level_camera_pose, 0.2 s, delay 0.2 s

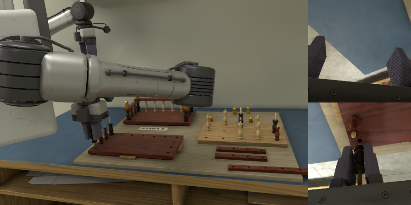R -213 303 794, 0 100 -1, 95 0 -30, 16. L -285 86 1184, 0 100 0, 46 0 -89, 94. Base. Camera 379, -2 26 96, 100 8 0
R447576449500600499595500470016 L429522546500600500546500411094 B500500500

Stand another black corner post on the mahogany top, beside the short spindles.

R447577448500600500595500470000 L429521546
